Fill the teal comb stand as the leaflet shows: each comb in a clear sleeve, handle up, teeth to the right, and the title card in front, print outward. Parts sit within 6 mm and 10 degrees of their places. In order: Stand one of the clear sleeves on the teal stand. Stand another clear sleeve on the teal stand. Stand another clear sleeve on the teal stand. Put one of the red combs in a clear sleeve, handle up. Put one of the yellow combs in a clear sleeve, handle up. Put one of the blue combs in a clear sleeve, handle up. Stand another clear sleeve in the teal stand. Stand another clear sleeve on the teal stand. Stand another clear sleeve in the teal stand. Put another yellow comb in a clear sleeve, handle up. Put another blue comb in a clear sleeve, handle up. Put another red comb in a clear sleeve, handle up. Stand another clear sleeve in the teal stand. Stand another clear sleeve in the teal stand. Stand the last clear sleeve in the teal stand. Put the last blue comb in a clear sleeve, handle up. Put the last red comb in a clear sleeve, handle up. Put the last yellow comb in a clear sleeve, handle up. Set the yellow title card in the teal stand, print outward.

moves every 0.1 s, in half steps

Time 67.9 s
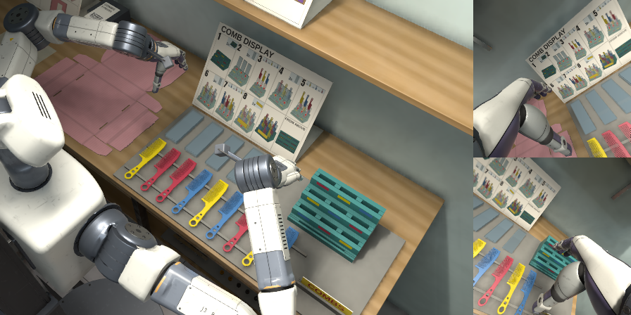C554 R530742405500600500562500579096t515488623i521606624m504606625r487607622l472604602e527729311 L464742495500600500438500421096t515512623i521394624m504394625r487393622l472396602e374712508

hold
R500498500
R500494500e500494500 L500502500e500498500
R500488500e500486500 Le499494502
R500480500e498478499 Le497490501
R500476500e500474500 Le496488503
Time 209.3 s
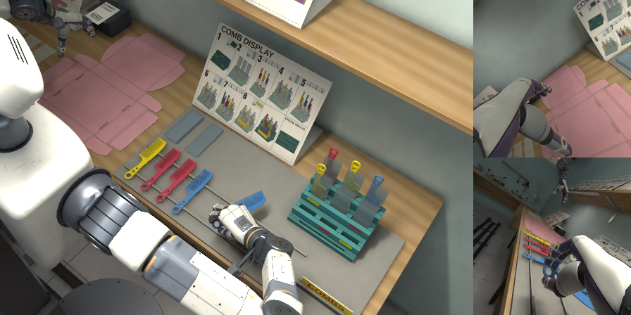C554 R500786405461581543456443569018t515530624i524562625m507563625r490542556l478541551e524710309 L394742528500600500438500421096t515512623i521394624m504394625r487393622l472396602e301692479

R570412481545544552500
R582404483547548552500
R591402483547550555500
R595402483547548557500
R599402485548548558500
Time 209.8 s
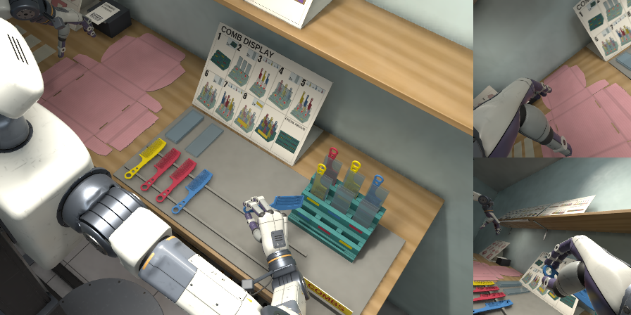C554 R521761402458538583513413547018t515530624i524562626m507563625r490543556l478542551e522704305 L394742528500600500438500421096t515512623i521394624m504394625r487393622l472396602e301692479

R599404490549546556500
R600408495549548556500
R600414500548548558500
R598422503548548558500
R595430508548548558500
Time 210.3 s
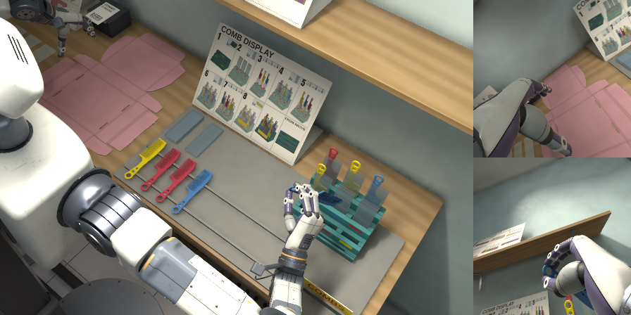C554 R547738402489488599563422497018t515530624i524562626m507563625r490543556l478542551e521706305 L394742528500600500438500421096t515512623i521394624m504394625r487393622l472396602e301692479

R590438515548548558500e503532515
R582450521546548559500e502546522
R574462527545546556500e499562527
R560480528540542551500e495576534
R546490529537538545500e496578541
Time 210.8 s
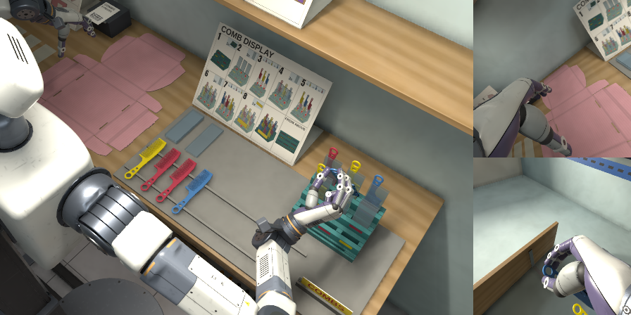C554 R567728406537460584579466449018t515530624i524562626m507563625r490543556l478542551e521718310 L394742528500600500438500421096t515512623i521394624m504394625r487393622l472396602e301692479

R530500528529530539500
R519504524521522528500
R512504516513516518500
R507502508509510512500
R503500504
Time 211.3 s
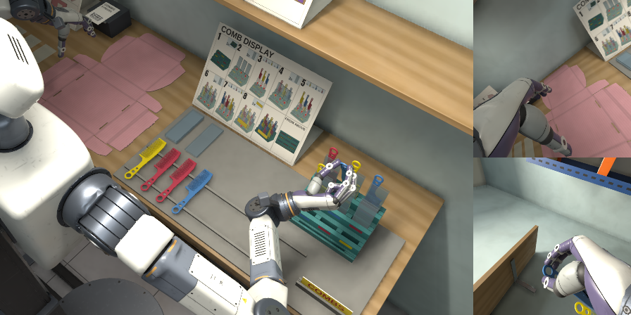C554 R571728410557458571574489434018t515530624i524562626m507563625r490543556l478542551e520731318 L394742528500600500438500421096t515512623i521394624m504394625r487393622l472396602e301692479

hold
hold
R498506504
R495510504
R494514503
R496514500
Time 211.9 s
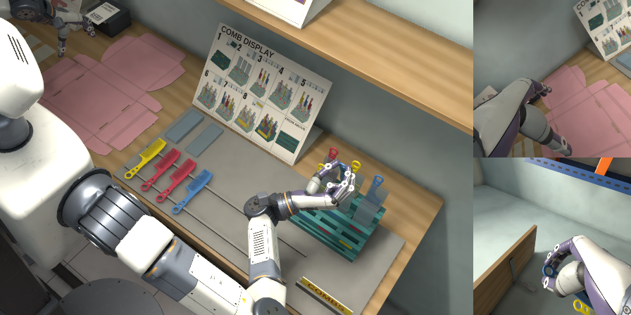C554 R571730411557458570574490434018t515530624i524562626m507563625r490543556l478542551e520732319 L394742528500600500438500421096t515512623i521394624m504394625r487393622l472396602e301692479

R498514499
R499514497
R502512501497500501500
R504510502496502503500
hold
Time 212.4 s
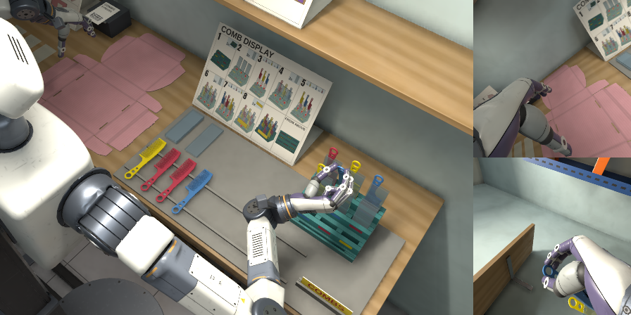C554 R571733411558459571574489433018t515530624i524562626m507563625r490543556l478542551e519734319 L394742528500600500438500421096t515512623i521394624m504394625r487393622l472396602e301692479

R502502501499500502500
hold
hold
hold
R511496513488500509500
R522492526478500520500
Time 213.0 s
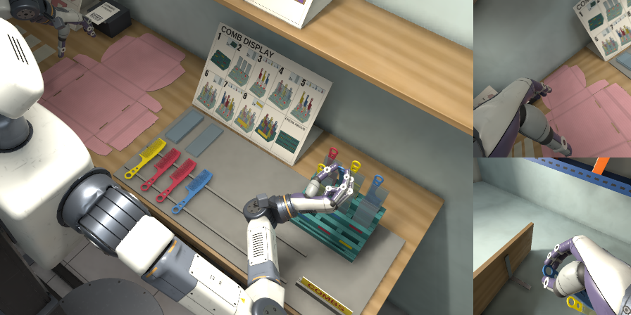C554 R572733412559462572574489434018t515530624i524562626m507563625r490543556l478542551e519733319 L394742528500600500438500421096t515512623i521394624m504394625r487393622l472396602e301692479

R533494536471500525500
R535504537471498525500
R536520535473498524500
R531536531477498522500
R522550519483500514500e503508515
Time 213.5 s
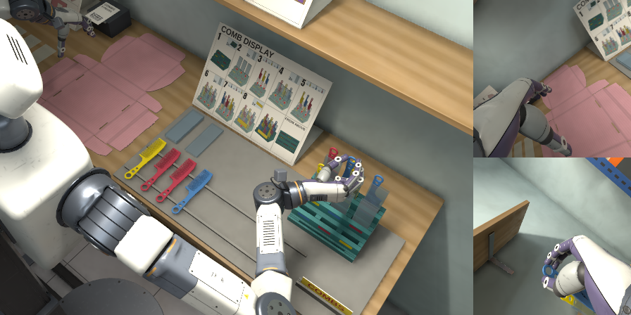C554 R580737420563491577577490437018t516530624i524562626m507563625r490543556l478542551e522730321 L394742528500600500438500421096t515512623i521394624m504394625r487393622l472396602e301692479

R510562507e497516514
R501572503
R499578502
R499578502
R502572501
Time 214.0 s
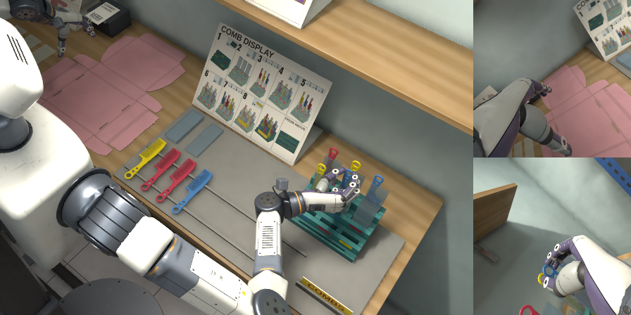C554 R581754422563496578577489437018t516530624i524562626m507563625r490543556l478542551e520737325 L394742528500600500438500421096t515512623i521394624m504394625r487393622l472396602e301692479

R500556500
R500542500
R498522499
hold
hold
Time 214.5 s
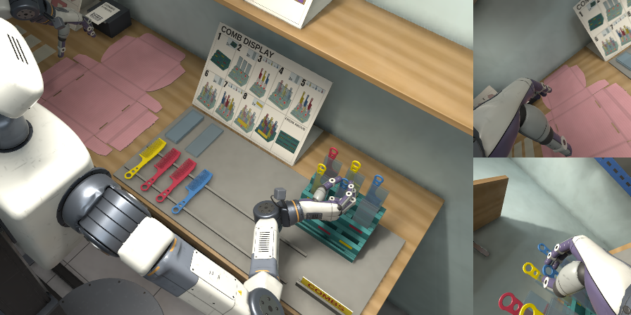C554 R581763422563496578577489437018t516530624i524562626m507563625r490543556l478542551e517741327 L394742528500600500438500421096t515512623i521394624m504394625r487393622l472396602e301692479

hold
R502502501t501512497i499493498m499494498
R502504501t500504499i499498499m500498499
R500502500t500499500i500501500m500501500
Rt500497500i500503500m500503500
R497500496t500496500i500505500m500505500
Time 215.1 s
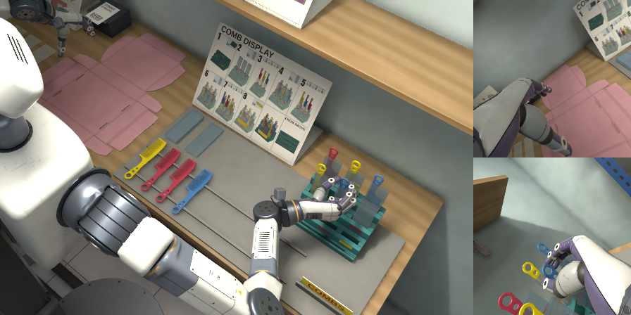C554 R581763422563496578577489437023t516527624i525565626m507565625r490543556l478542551e517741327 L394742528500600500438500421096t515512623i521394624m504394625r487393622l472396602e301692479

R493498492t500487500i500514500m500513500r500498504l500499504
R485494481t500490500i499511500m500511500r500499504l500499503
R478490470501498498500t499494500m500507500r500498507l501498506e504478472
R478488470496492491500l501500503e506468467
R478490477486482483500r500500503l500500503
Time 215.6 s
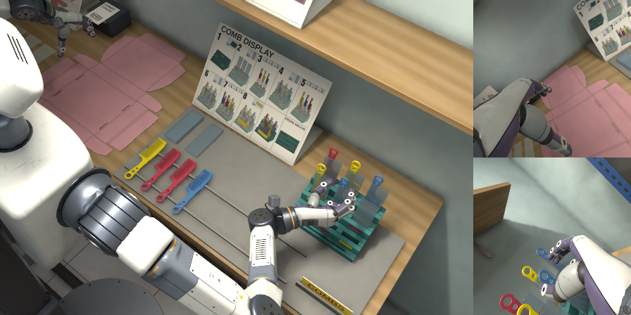C554 R577761416560495580579485440045t515517625i524577626m507576625r490540563l479540557e518738322 L394742528500600500438500421096t515512623i521394624m504394625r487393622l472396602e301692479

R471492482479472472500r500500502l500500502
R456494481472462464500i500499500r500500502
R429498484465452456500
R406502488459448453500r500500501l500500501
R385510499458446452500r500500501
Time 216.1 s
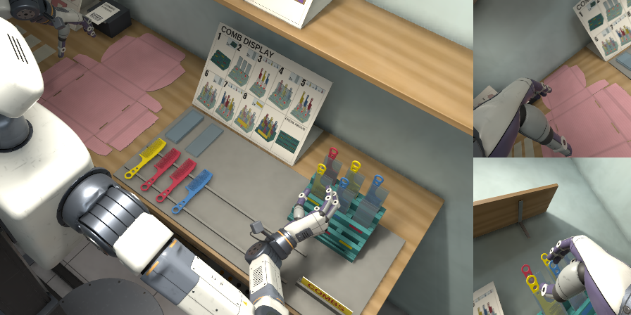C554 R560761413528506596582446479044t515517625i524576626m507576625r490540565l478540559e520725312 L394742528500600500438500421096t515512623i521394624m504394625r487393622l472396602e301692479

R371516508458444452500
R364522515459444453500l501499501
R362524521460446456500
R360528524461448458500
R359530529462450461500
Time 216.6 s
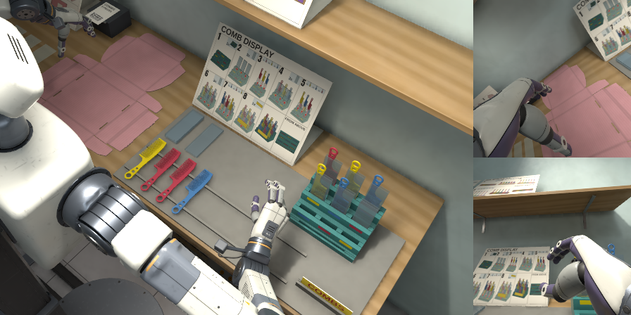C554 R525768417492535593554423534044t515517625i524576626m507576625r490540566l479539560e521716307 L394742528500600500438500421096t515512623i521394624m504394625r487393622l472396602e301692479

R362534532462450461500
R362536537462448461500
R361540539461448463500
R363542539463446464500e509524525
R365544543461444463500e512538541
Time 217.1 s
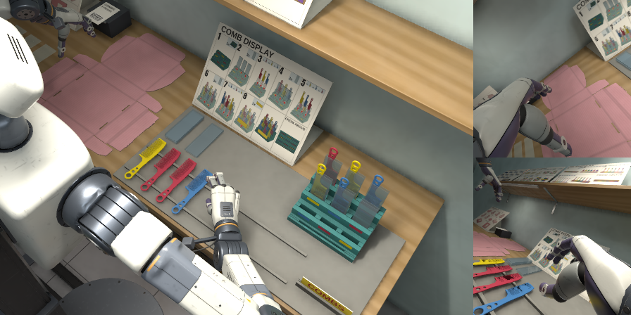C554 R491779425473568568506430571044t515517625i524576626m507576625r490540566l479539560e521718310 L394742528500600500438500421096t515512623i521394624m504394625r487393622l472396602e301692480

R369546545462442461500
R383546544463444464500
R403542541468450467500
R416542538468450467500e542514632
R418548538464444465500e539506660
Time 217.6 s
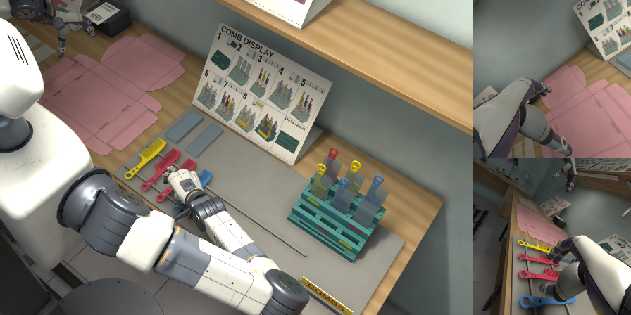C554 R465792433475591533455459579044t515517625i524576626m507576625r490540566l479539560e528727331 L394742528500600500438500421096t515512623i521394624m504394625r487393622l472396602e301692480

R426552535462440461500
R447548531465442463500
R468540521471452469500
R485528515478464477500
R493522508484472483500
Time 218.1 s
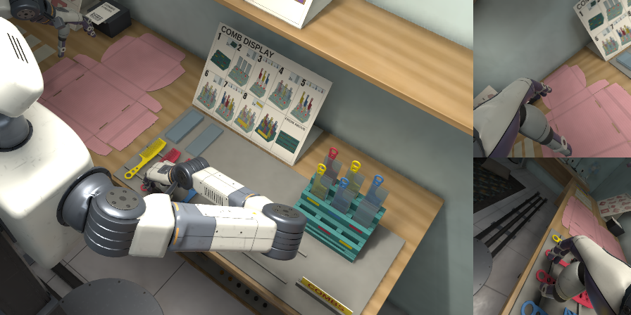C554 R456802438494600501419494559044t515517625i524576626m507576625r490540566l479539560e531725367 L394742528500600500438500421096t515512623i521394624m504394625r487393622l472396602e301692480

R499514506491482488500
R500508504495490493500
R499504502496496498500
hold
hold
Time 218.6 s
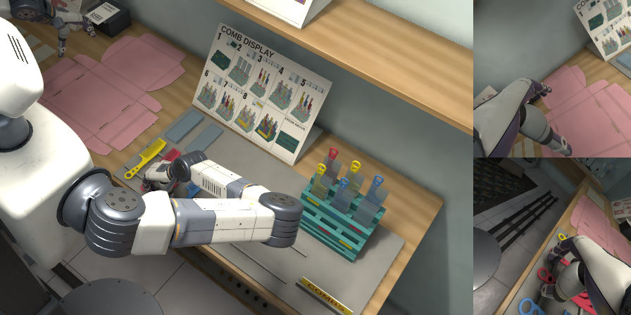C554 R456804438498600497415500553044t515517625i524576626m507576625r490540566l479539560e530724374 L394742528500600500438500421096t515512623i521394624m504394625r487393622l472396602e301692479

hold
R500514500t500506500i500494500m500495500
R500528500501502498500
R500530500t500505500i500494500m500495500
R500520500t500505500i500494500m500495500
R502510501500500500500t500505500i500494500m500495500
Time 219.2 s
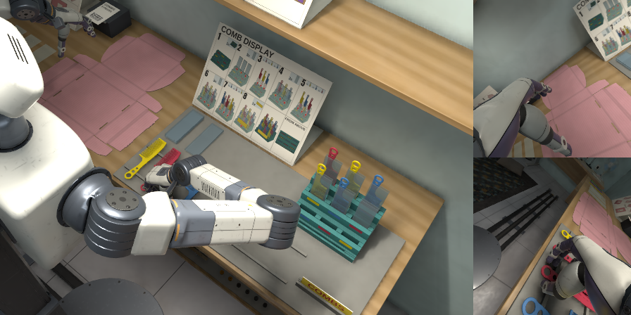C554 R456809438498600497416500554031t515523625i524568626m507570625r490540566l479539560e529726374 L394742528500600500438500421096t515512623i521394624m504394625r487393622l472396602e301692479

R500504500t500505500i500494500m500495500
Rt500505500i500494500m500495500
Rt500502500i500494500m500495500
Rt500500499i500499499m500495500
Rm500495500
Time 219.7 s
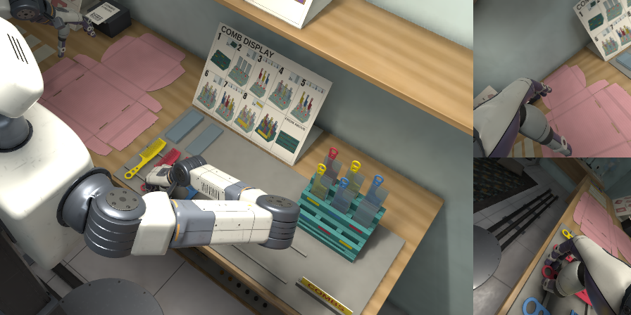C554 R456809438498600497416500554021t515526625i524562626m507562625r490540566l479539560e529727374 L394742528500600500438500421096t515512623i521394624m504394625r487393622l472396602e301692479

Rm500498500
Rt501509499i499494499m500499499r500500499l500500499
Rt501515497i499492499m499497498r500500497l500500497
R500498500m499496498l501500497
R500490500i499492498m499495498r500500497
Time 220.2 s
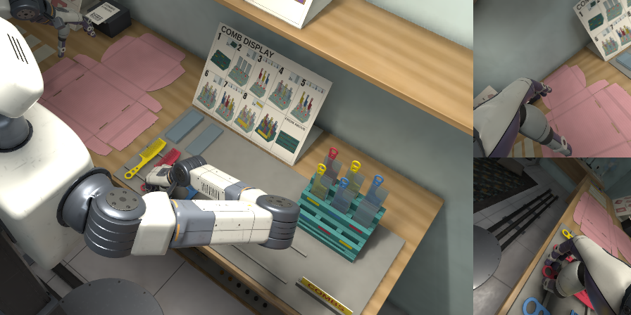C554 R456809438498600497416500554019t515528624i524562626m506562625r490540564l479539557e529727374 L394742528500600500438500421096t515512623i521394624m504394625r487393622l472396602e301692479

R500482500502502501500r500500497l501501497
R499476497508508507500
R499472493515518515500m500494498r500500497l500500498
R505464482523532524500t502513497r500500497l500500498
R516454475533544531500i498492497l500500498
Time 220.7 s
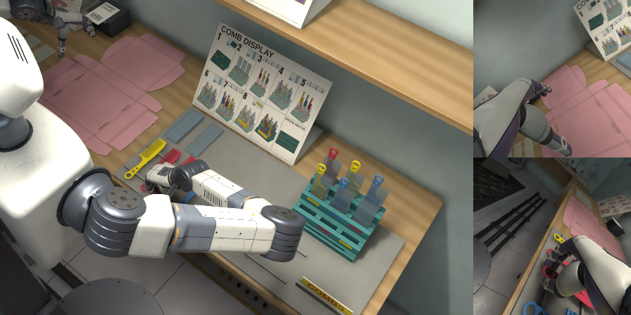C554 R456803438490599507423488562019t514528624i524561626m506561625r491540560l479539554e531727364 L394742528500600500438500421096t515512623i521394624m504394625r487393622l472396602e301692479

R535440464542550536500t502515496i498491497m500494497r499501497l500501498
R552430458545552538500t502517495m500493497
R573420449549552540500l500501499
R592414443552552539500m500494497r500501499l500501499e462456331
R608412440552550537500i498491497e466438366
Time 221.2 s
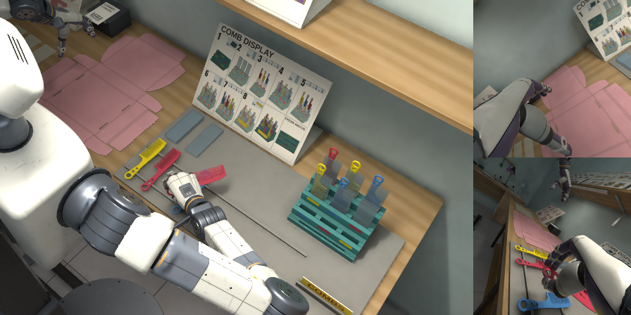C554 R470785429473582551465442574018t515528624i524561626m506561625r490541557l478541551e526724322 L394742528500600500438500421096t515512623i521394624m504394625r487393622l472396602e301692479

R614418441551546537500
R619422444549542536500t501516496r500502499
R623424446547540535500
R625426449545538534500
R627428450545534531500
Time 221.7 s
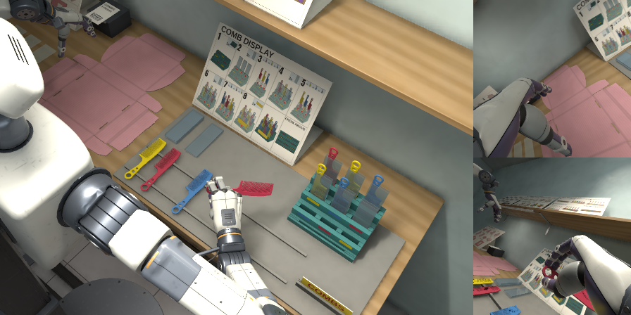C554 R498764416477546586509413549018t514528625i523561626m506561625r490543556l478541551e522708307 L394742528500600500438500421096t515512623i521394624m504394625r487393622l472396602e301692479

R626432452545532531500
R627434455544530533500
R630436457545530535500
R632438458545530535500
R635440461546530536500
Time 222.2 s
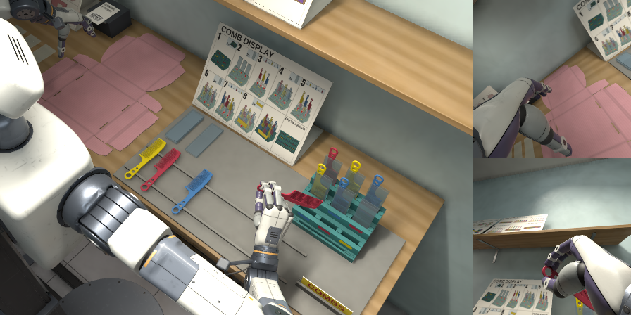C554 R529746406493508599542410510018t514528625i523561626m506561625r490543556l478541551e522704305 L394742528500600500438500421096t515512623i521394624m504394625r487393622l472396602e301692479

R634442463545528538500
R636444467548528542500
R639450470549530547500
R636456480551532553500
R634462488553532558500
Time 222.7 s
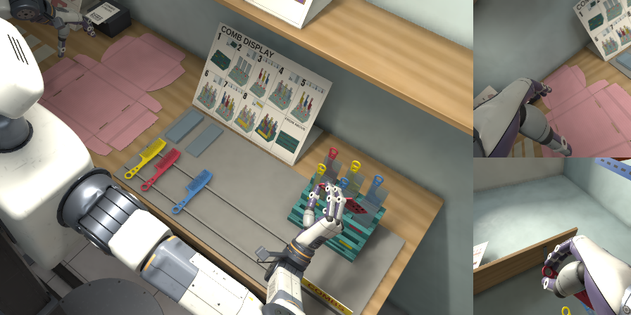C554 R563731398520471594568435466018t514528625i523561626m506561625r490543556l478541551e523708307 L394742528500600500438500421096t515512623i521394624m504394625r487393622l472396602e301692479

R613476497548530558500
R586490505544526553500e510530528
R557502513534522546500
R536506517526518537500
R521508516515512526500
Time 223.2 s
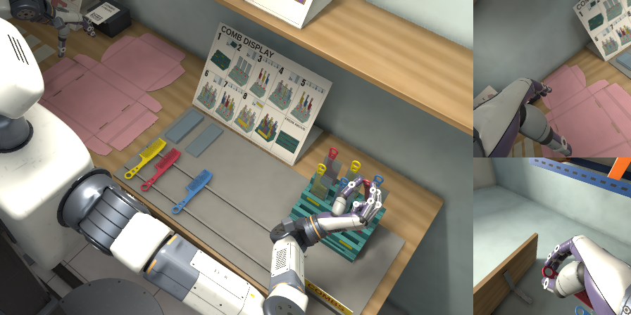C554 R583728398551457574575481437018t514528625i523561626m506561625r490543556l478541551e525715313 L394742528500600500438500421096t515512623i521394624m504394625r487393622l472396602e301692479

R512506511509508516500
R506504506505504507500i499490496m500495498
hold
hold
hold
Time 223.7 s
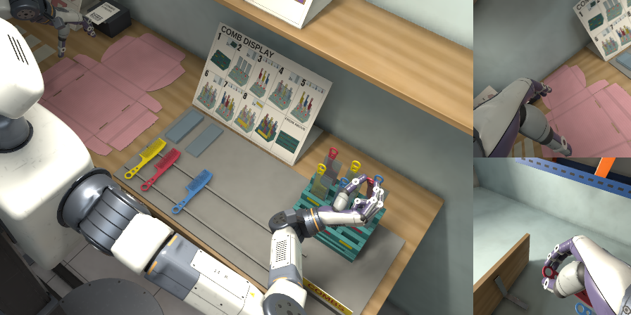C554 R585728400557457570574490434018t514528625i524560625m507561625r490543556l478541551e525717315 L394742528500600500438500421096t515512623i521394624m504394625r487393622l472396602e301692479

R494504503
R490510506
R491514504
R497514501
R498514499
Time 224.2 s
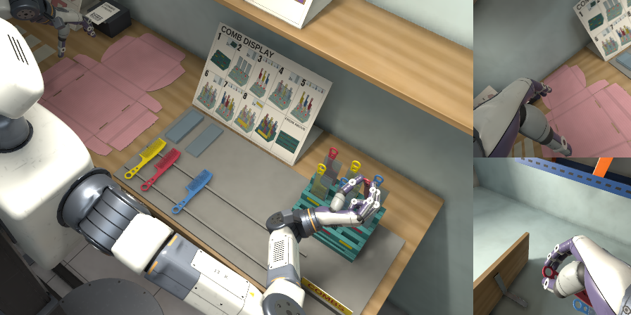C554 R584730400557457570574490434018t514528625i524560625m507561625r490543556l478541551e525719315 L394742528500600500438500421096t515512623i521394624m504394625r487393622l472396602e301692479

R498514499
R502512501498500504500
R504510502495500504500
R504506502
hold
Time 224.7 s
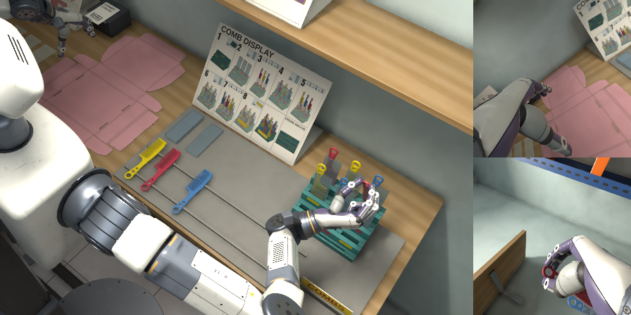C554 R584733401558460571574490434018t514528625i524560625m507561625r490543556l478541551e524720316 L394742528500600500438500421096t515512623i521394624m504394625r487393622l472396602e301692479

hold
Rt503517495
hold
R508496507494500506500
R520492518486498517500
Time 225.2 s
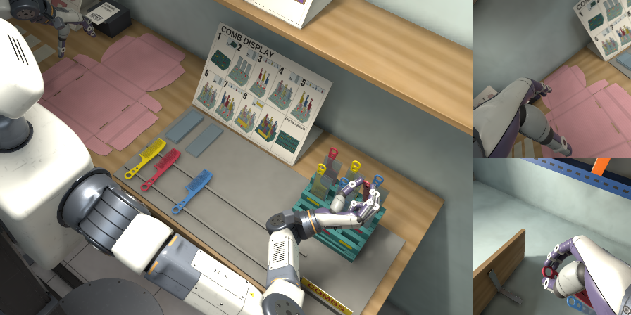C554 R585733401559463572575490434018t514528624i524560625m507561625r490543556l478541551e524719316 L394742528500600500438500421096t515512623i521394624m504394625r487393622l472396602e301692479

R532492529477498526500
R537500533473496529500
R537512533472496526500
R536522531474496522500
R529538522481498519500
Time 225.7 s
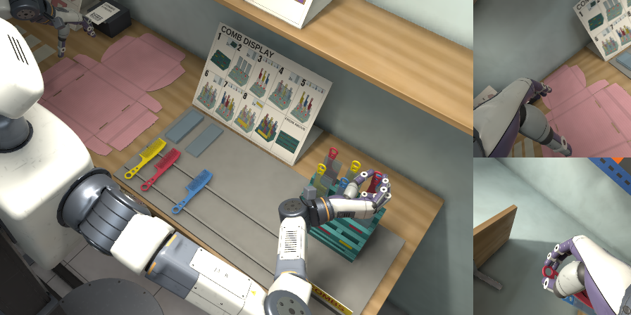C554 R594737409561492578578493438018t514528624i524560625m507561625r490543556l478541551e526715316 L394742528500600500438500421096t515512623i521394624m504394625r487393622l472396602e301692479

R514554512490500510500
R503570504
R500580500
R500578500
R500574500e495536522
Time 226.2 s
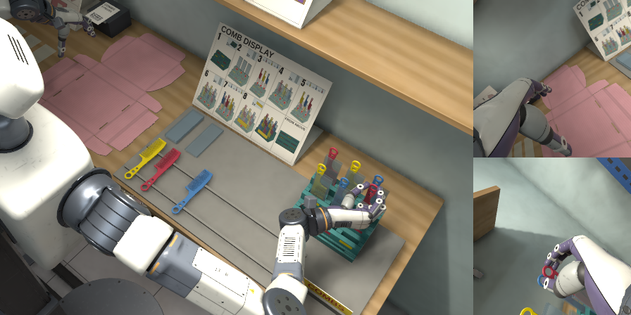C554 R595754410562495579578494438018t514528624i524560625m507561625r490543556l478541551e525723320 L394742528500600500438500421096t515512623i521394624m504394625r487393622l472396602e301692479

R499564502
R501548503
R500532500
hold
Rt504516496i498489497
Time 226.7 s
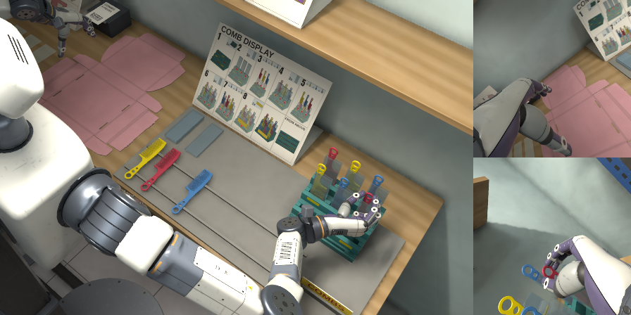C554 R595763410562495578578494438018t514528624i524561625m507561625r490543556l478541551e524729323 L394742528500600500438500421096t515512623i521394624m504394625r487393622l472396602e301692479

R500500500
hold
Rt502512497i498492497m499496499
R500502500t500504499i499497499m500499500
Rt500499500i500501500m500501500
Rt500497500i500503500m500503500
Rt500496500i500505500m500505500
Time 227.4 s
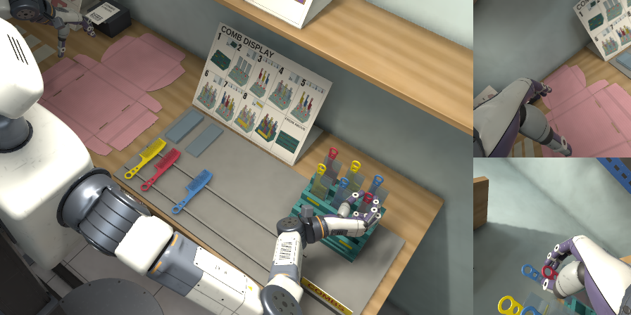C554 R595763410562495578578494438022t515526625i524562626m507563625r490543556l478541551e524729323 L394742528500600500438500421096t515512623i521394624m504394625r487393622l472396602e301692479

R497500496t500484499i501519499m500516500r500498504l500500503
R493498492t500479499i500526499m500524500l500499503
R485492481t500484500i499520500r500498507l501498506
R477488472498498499500t500493500i499509500r500500504
R479484472493492492500r500500504l500500503
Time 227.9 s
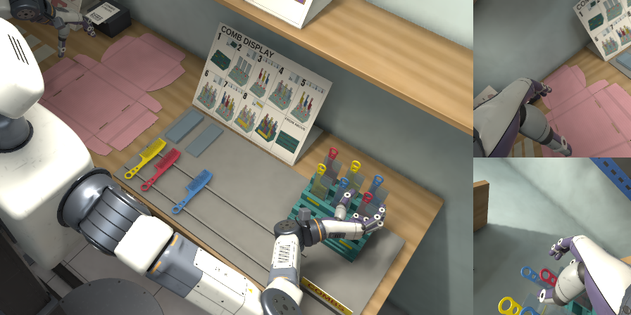C554 R593762407562496579578493438068t515505624i524589625m507588625r490541562l479539557e524726320 L394742528500600500438500421096t515512623i521394624m504394625r487393622l472396602e301692479

R481482481486484483500l500500502
R473478487477474472500r500500502l500500502
R457476495470466463500
R433478511462458457500r500499501
R411484529458454452500r500499501
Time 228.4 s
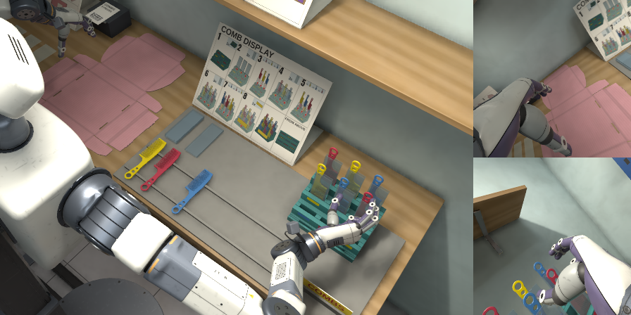C554 R583757406542501591585463462068t515505624i524589625m507588625r490541565l479539559e524717313 L394742528500600500438500421096t515512623i521394624m504394625r487393622l472396602e301692479

R394494549455452453500
R383502564454452455500
R382510575457454458500
R384516580459456462500
R387520582462458466500e508504515
